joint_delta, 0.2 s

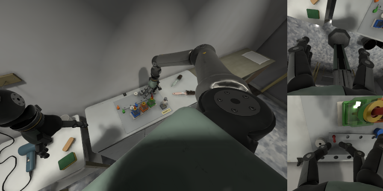R joints 76 59 -108 73 -58 6 19, 511 -470 84, -1 8 -100, 6 100 8, 19, tips 0 -19 145, 23 103 129, 0 17 147, -23 101 131. L joints 122 33 -107 131 -73 21 -83, 391 124 381, 0 0 -100, 0 -100 0, 126, tips 0 76 145, 23 -74 147, 0 -74 147, -23 -74 147. Torso joints 882. Base. Head -39 53. Camera 113 -48 800, 46 -38 -80, -63 -78 0

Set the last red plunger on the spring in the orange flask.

R488491499485511503496499t500500500i500500500m500500500r500503498 L500500500499500500500500 B500500500
